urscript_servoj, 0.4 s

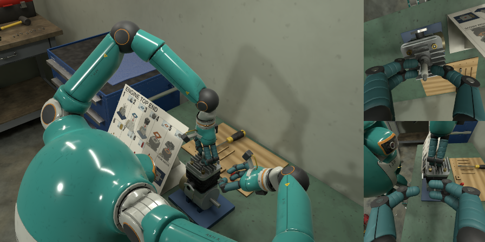R joints 14 107 -1 121 -20 62 -170, 319 -217 288, -7 83 -56, 100 7 -1, 16, tips 0 -17 129, 12 16 130, -12 16 131. L joints 154 22 -121 97 -30 54 140, 362 -80 242, 1 0 -100, 29 96 1, 22, tips 0 20 130, 12 -19 130, -12 -19 131. Torso joints 468. Base. Camera -235 -659 1017, 52 61 -60, 76 -65 0
servoj([0.2409, 1.8651, -0.0204, 2.1086, -0.3489, 1.0741, -2.9589]) # right
rq_move(224) # right
set_thumb([0.000, -0.017, 0.129]) # right
set_index([0.012, 0.016, 0.130]) # right
set_middle([-0.012, 0.016, 0.131]) # right
servoj([2.6877, 0.3808, -2.1087, 1.6890, -0.5312, 0.9383, 2.4480]) # left
rq_move(211) # left
set_thumb([0.000, 0.020, 0.130]) # left
set_index([0.012, -0.019, 0.130]) # left
set_middle([-0.012, -0.019, 0.131]) # left
set_torso([0.468])
set_base([0.000, 0.000, 0.0000])

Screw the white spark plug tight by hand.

rq_move(223) # right
set_thumb([0.000, -0.018, 0.129]) # right
set_middle([-0.012, 0.016, 0.130]) # right
servoj([2.6780, 0.3694, -2.1163, 1.6966, -0.5383, 0.9154, 2.4535]) # left
set_middle([-0.012, -0.020, 0.130]) # left
set_base([0.000, 0.000, -0.0001])
